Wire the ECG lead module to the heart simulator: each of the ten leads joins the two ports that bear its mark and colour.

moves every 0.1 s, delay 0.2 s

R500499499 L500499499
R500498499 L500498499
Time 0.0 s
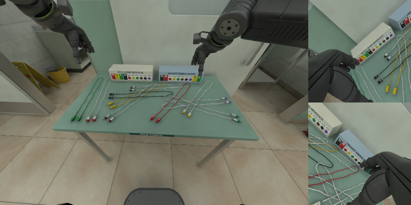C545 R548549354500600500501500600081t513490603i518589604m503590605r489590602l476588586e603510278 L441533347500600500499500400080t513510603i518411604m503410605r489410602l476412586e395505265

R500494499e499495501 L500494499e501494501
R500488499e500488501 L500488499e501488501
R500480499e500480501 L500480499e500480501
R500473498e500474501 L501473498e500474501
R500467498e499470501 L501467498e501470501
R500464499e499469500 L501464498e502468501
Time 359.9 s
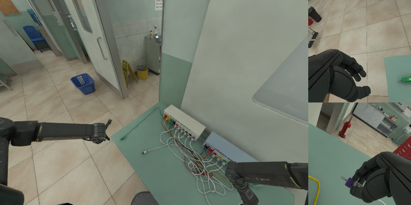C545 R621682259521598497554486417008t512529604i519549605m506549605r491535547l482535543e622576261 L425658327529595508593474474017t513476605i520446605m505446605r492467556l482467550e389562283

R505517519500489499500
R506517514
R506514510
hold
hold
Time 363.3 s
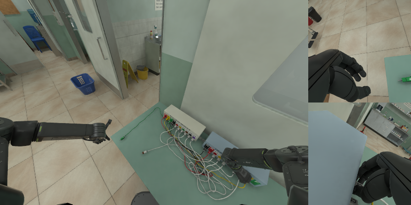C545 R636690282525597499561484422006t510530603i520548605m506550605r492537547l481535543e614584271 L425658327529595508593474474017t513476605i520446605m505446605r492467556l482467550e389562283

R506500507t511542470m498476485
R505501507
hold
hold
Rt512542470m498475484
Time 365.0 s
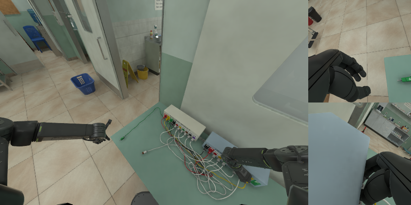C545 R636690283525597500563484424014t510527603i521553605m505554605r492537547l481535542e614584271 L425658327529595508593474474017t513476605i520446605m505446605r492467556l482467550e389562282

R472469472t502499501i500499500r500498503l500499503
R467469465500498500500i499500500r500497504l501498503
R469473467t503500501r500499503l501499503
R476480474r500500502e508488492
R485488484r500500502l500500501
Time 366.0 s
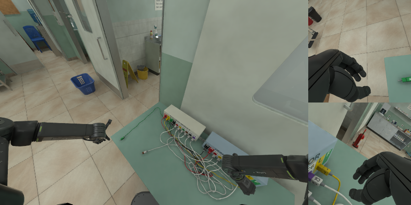C545 R623676270524597501567484428017t512525604i520554605m505554606r492534552l482533547e622574264 L425658327529595508593474474017t513476605i520446605m505446605r492467556l482467550e389562283

R499499499t500499500i500501500m500501499l500500501
R497498502501499501500r500499502l501499502
R494497507501498501500m500501500
R488494515502495503500l500500501
R481491523503493504500l500500501
R473487534505490506500
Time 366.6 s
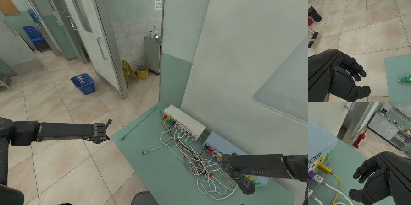C545 R622676271524597501568485428019t512524604i520555605m505555605r492533556l482533549e622574264 L425658327529595508593474474017t513476605i520446605m505446605r492467556l482467550e389562283

R466484543506487508500e495491516
R462482548507486509500e494490518
R461482551507485510500e493489520
R460481552507485510500
R459481553506484511500
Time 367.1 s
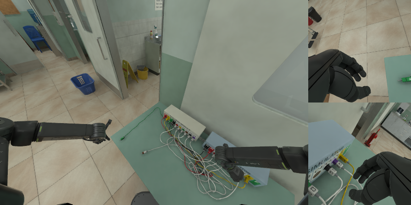C545 R610671286514598511579496438019t512524604i520555605m505556605r492533556l482533550e621571268 L425658327529595508593474474017t513476605i520446605m505446605r492467556l482467550e389562283

R459481553506484511500
R460481553505484511500
R460481553505484511500
R461481552505485511500
R465483547504486510500
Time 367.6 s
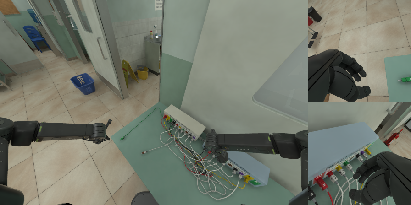C545 R593663309495598520590513458019t512524604i520555605m505555605r492533556l482533550e617568277 L425658327529595508593474474017t513476605i520446605m505446605r492467556l482467550e389562283

R470486539503489509500
R478489529503491507500
R485492519502494505500
R491495511
hold
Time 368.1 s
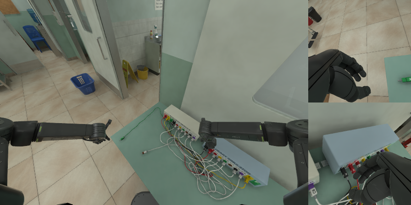C545 R582658324481596522593525473019t512524604i520555605m505555605r492533556l482533550e613566282 L425658327529595508593474474017t513476605i520446605m505446605r492467556l482467550e389562282

hold
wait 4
R501500498
hold
hold
R501499498
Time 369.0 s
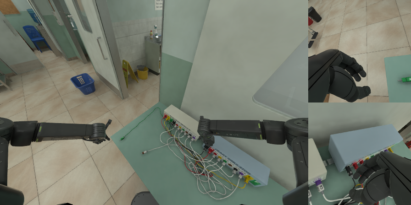C545 R580658325480595522593526474019t512524604i520555605m505555605r492533556l482533550e613566283 L425658327529595508593474474017t513476605i520446605m505446605r492467556l482467550e389562282

hold
hold
hold
B501501500
B505505497
B513513493
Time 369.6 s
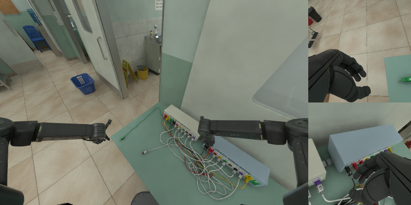C545 R581658325480595522593526474019t512524604i520555605m505555605r492533556l482533550e613566283 L425658327529595508593474474017t513476605i520446605m505446605r492467556l482467550e389562282

B524523488
B533532484
B541538480
B546542477
B548545476
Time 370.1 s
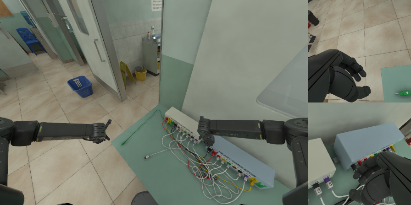C545 R580658326479595522593526474019t512524604i520555605m505555605r492533556l482533550e613566283 L424658328529595509593474474017t513476605i520446605m505446605r492467556l482467550e389562281

B548545476
B545542477
B540538480
B533532483
B525524488
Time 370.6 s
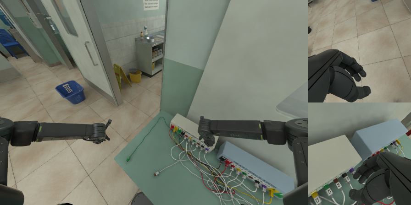C545 R581658325480595522593526474019t512524604i520555605m505555605r492533556l482533550e615566281 L426658327529595508593474474017t513476605i520446605m505446605r492467556l482467550e391562279

B515514492
hold
hold
hold
hold
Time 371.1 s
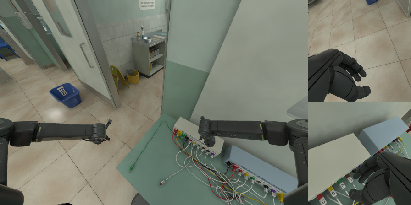C545 R582657324480595522593526474019t512524604i520555605m505555605r492533556l482533550e615566281 L426658326529595508593474474017t513476605i520446605m505446605r492467556l482467550e390561281

hold
hold
hold
hold
hold
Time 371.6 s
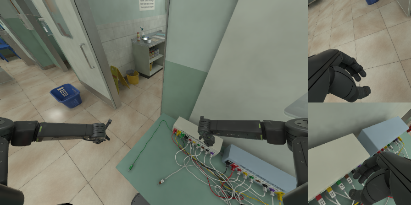C545 R581658325480595522593526474019t512524604i520555605m505555605r492533556l482533550e613566283 L425658327529595508593474474017t513476605i520446605m505446605r492467556l482467550e389562282

R500500497499502501500
R497501498498504501500e496499505
R494502496497508502500e493497509
R492502495495512503500e491497511
R490503491493517504500e490497512
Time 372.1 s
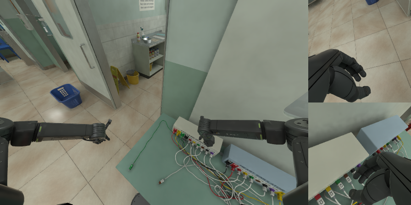C545 R580658325479596521592526471019t512524604i520555605m505555605r492533556l482533550e613566283 L425658327529595508593474474017t513476605i520446605m505446605r492467556l482467550e389562283

R488503490492520505500e488497514
R487504489491522505500e489499512
R487504489491523506500e491502509
R487504490491524506500
R488504490492524506500
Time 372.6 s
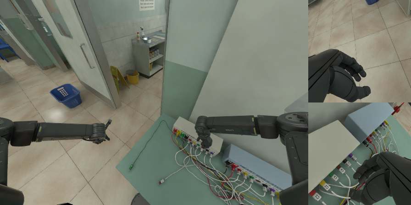C545 R576659322479596517581527448019t512524604i520555605m505555605r492533556l482533550e609564287 L425658327529595508593474474017t513476605i520446605m505446605r492467556l482467550e389562282

R488504490492524507500
R489504489493524507500
R489504489493524508500
R489505489493524508500
R489504490493524508500
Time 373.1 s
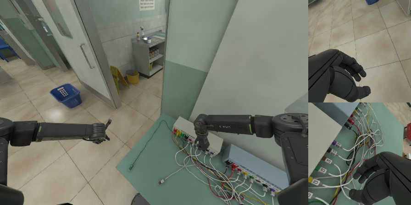C545 R571661317475596514555526421019t512524604i520555605m505555605r492533556l482533550e608567288 L425658327529595508593474474017t513476605i520446605m505446605r492467556l482467550e389562282

R489504490494524508500
R489504490494524508500
R489504490494524508500
R489504490494524508500
R490504490494524508500
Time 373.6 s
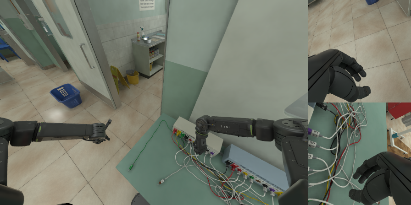C545 R567663314470594515527524407019t512524604i520555605m505555605r492533556l482533550e609570286 L425658327529595508593474474017t513476605i520446605m505446605r492467556l482467550e389562282

R490504491494524508500
R490504490495524508500
R490504490495524508500
R490504490495524508500
R490503490495525508500
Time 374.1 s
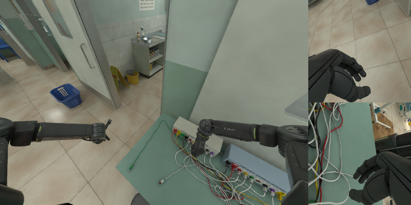C545 R563665311466592518494517402019t512524604i520555605m505555605r492533556l482533550e612573282 L425658327529595508593474474017t513476605i520446605m505446605r492467556l482467550e389562282

R490503490495525508500
R490503491495525508500
R490504490494524508500
R490504491494524508500
R490504490494524508500
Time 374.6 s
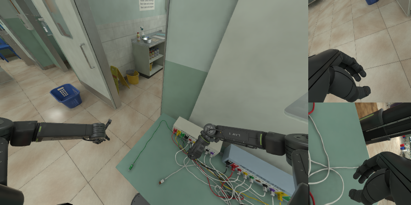C545 R558666308463590524461508408019t512524604i520555605m505555605r492533556l482533550e615576276 L425658327529595508593474474017t513476605i520446605m505446605r492467556l482467550e389562282

R490503490494524507500
R490503490494524507500
R490503491494524507500
R490504491494524507500
R490503491493524507500
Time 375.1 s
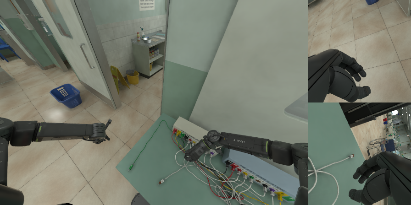C545 R554668305463588529431495428019t512524604i520555605m505555605r492533556l482533550e618579269 L425658327529595508593474474017t513476605i520446605m505446605r492467556l482467550e389562282

R490504490493525506500
R489503490493524506500
R489504490492524506500
R489503490492524506500
R489504491491524505500
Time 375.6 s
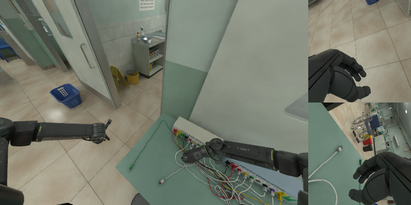C545 R550669302465588532414484451019t512524604i520555605m505555605r492533556l482533550e619581264 L425658327529595508593474474017t513476605i520446605m505446605r492467556l482467550e389562282

R489504490491524505500
R489504490490524505500
R489503490490523505500
R489503490490523504500
R488504490489523504500
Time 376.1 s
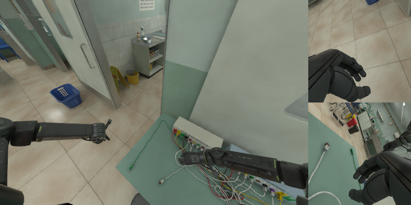C545 R546671298470590531405472487019t512524604i520555605m505555605r492533556l482533550e620584257 L425658327529595508593474474017t513476605i520446605m505446605r492467556l482467550e389562283

R487504490488523504500
R486504490488523504500
R486504490487523503500
R486504489487522502500
R486505489487522502500
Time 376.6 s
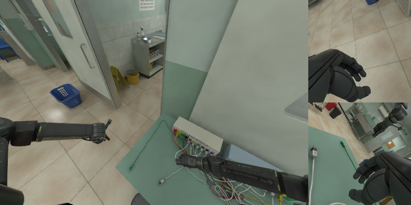C545 R541672295473593526407468517019t512524604i520555605m505555605r492533556l482533550e620588252 L425658327529595508593474474017t513476605i520446605m505446605r492467556l482467550e389562283

R485505488487521502500
R485505488486522501500
R484505488486521500500
R483505487486522500500
R482506487486521499500
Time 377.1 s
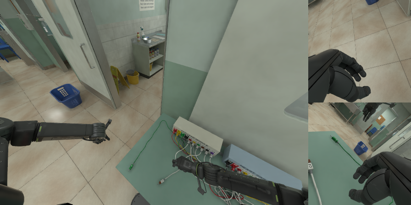C545 R536675291477596516417472549019t512524604i520555605m505555605r492533556l482533550e618594245 L425658327529595508593474474017t513476605i520446605m505446605r492467556l482467550e389562283

R482506486486521498500
R481507485486521497500e481523482
R480507485486521496500e478525481
R479510484487520496500e475526481
R479514485488518496500
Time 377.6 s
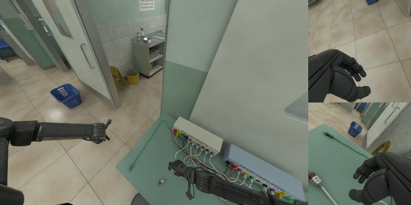C545 R529677286482598503434486574019t512524604i520555605m505555605r492533556l482533550e613601239 L425658327529595508593474474017t513476605i520446605m505446605r492467556l482467550e389562283

R481519486491514496500
R484521489494510497500
R489520492
R493516494
R496511496
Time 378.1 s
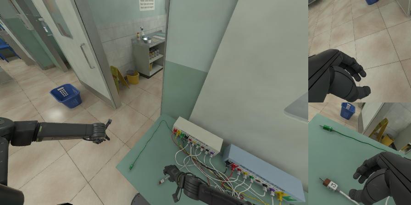C545 R522684281486599493451499587019t512524604i520555605m505555605r492533556l482533550e603611233 L425658327529595508593474474017t513476605i520446605m505446605r492467556l482467550e389562283

hold
hold
hold
hold
R497502498
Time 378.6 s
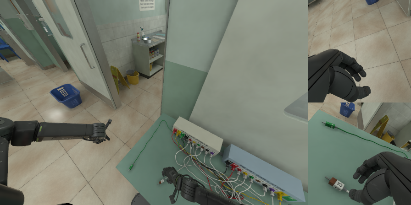C545 R520687280486599492452500588019t512524604i520555605m505555605r492533556l482533550e599614232 L425658327529595508593474474017t513476605i520446605m505446605r492467556l482467550e389562283

R493506496
R487513492500499500500
R483518490
R485522491
R489521493
R494517496
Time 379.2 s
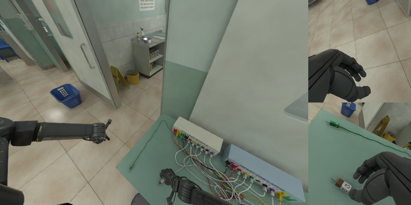C545 R516691278486599492451500587019t512524604i520555605m505555605r492533556l482533550e596616231 L425658327529595508593474474017t513476605i520446605m505446605r492467556l482467550e389562283

R498512498
R499507499
hold
hold
hold
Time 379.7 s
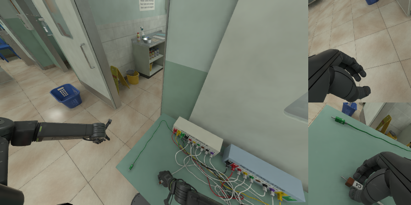C545 R514697277486599492451500587019t512524604i520555605m505555605r492533556l482533550e591619229 L425658327529595508593474474017t513476605i520446605m505446605r492467556l482467550e389562283

Rt500502500i500498500m500497500
Rt500504500i500496500m500495500
Ri500496500m500495500
Rt500504500i500496500m500495500
Rt500504500i500495500m500495500
Rt500499500m500499500
Rt501504499i500499500m500498499
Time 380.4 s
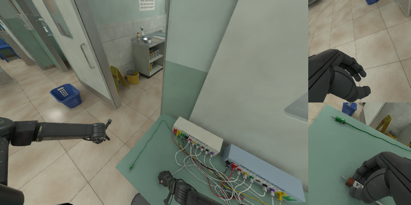C545 R514697277486599492451500587012t512527604i520551605m505551606r492533556l482533550e591619229 L425658327529595508593474474017t513476605i520446605m505446605r492467556l482467550e389562283

Rt501511496i499497498m500495497r500500498l500500498
Rt502518494i499494497m500492496r500500497l501500498
Rt502518493i499493497m500492496
Ri499492497m500491496r500500497l501501498
hold
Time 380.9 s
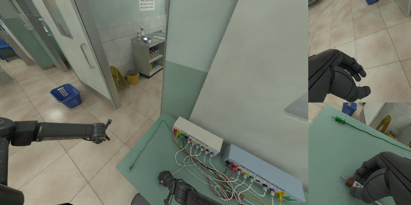C545 R514697277486599492451500587009t513528604i520550605m505549605r492533554l482533549e591619229 L425658327529595508593474474017t513476605i520446605m505446605r492467556l482467550e389562283

Rt501516494i498492497m499491496r500500498l500500498
Rr500500498l500500498
hold
R501496499r500500498l500500498
R501491500
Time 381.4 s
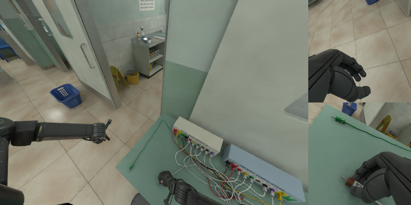C545 R514697277486599492451500587008t513529604i520549605m506549605r492533551l482533546e591619229 L425658327529595508593474474017t513476605i520446605m505446605r492467556l482467550e389562283

R502480500500499500500r500501498l500501498
R503471501500499501500
R503465500500499504500
R501464499500499507500
R496472495500500512500r499501499l500501499
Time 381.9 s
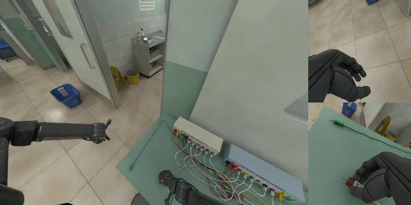C545 R515693277486599492451500587008t513529604i520550605m505549605r492534549l482534544e593617230 L425658327529595508593474474017t513476605i520446605m505446605r492467556l482467550e389562283

R490481492502502514500
R484490489504506514500
R479495486505509510500e479507463
R476498484504509502500r500501499e471510465
R475499484502507494500e467512474
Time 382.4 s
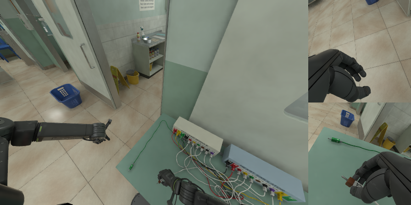C545 R512683276473596494452492588008t513529604i520550605m505549605r491535547l482535543e597614226 L425658327529595508593474474017t513476605i520446605m505446605r492467556l482467550e389562283

R481499486500502488500e474511488
R489499489499497485500e484508501
R504499491502491486500e502501508
R518498492506487489500
R532499492510483492500
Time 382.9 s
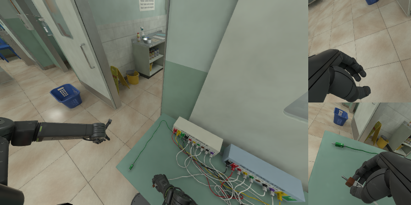C545 R504682271480598498457493590008t513529604i520550605m505549605r491536547l482535542e588619219 L426658328529595508593474474017t513476605i520446605m505446605r492467556l482467550e389562283

R541499492513481495500
R546500491514480497500
R548500491515480497500
R550500492515480497500
R551500492515480497500
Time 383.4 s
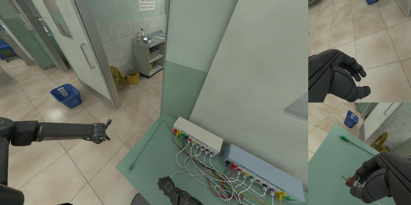C545 R515682268489599507440488579008t513529604i520550605m505549605r491536547l482535542e598613220 L425658327529595508593474474017t513476605i520446605m505446605r492467556l482467550e389562283

R553500491516480496500
R553500491516479496500
R553500490516479494500
R553501490515479493500
R553501489514480491500
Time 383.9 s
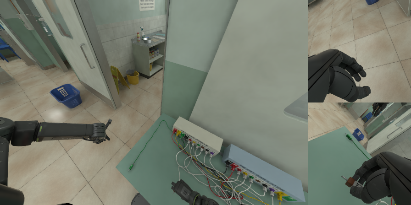C545 R534682266489596525421476556008t513529604i520550605m505549605r491536547l482535542e610600214 L425658327529595508593474474017t513476605i520446605m505446605r492467556l482467550e389562283

R552501490513480491500e490485463
R549501491512480490500e495487476
R546500493511479490500
R542500494509478491500
R538500495508477491500
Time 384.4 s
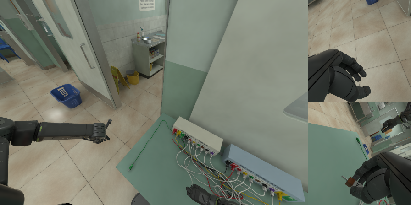C545 R554682264489591539407477527008t513529604i520549605m505549605r491536547l482535542e608593199 L425658328529595508593474474017t513476605i520446605m505446605r492467556l482467550e389562283

R535500496506477492500
R532500496505476492500
R530499496503476493500
R529499497502475493500
R527499497501475493500
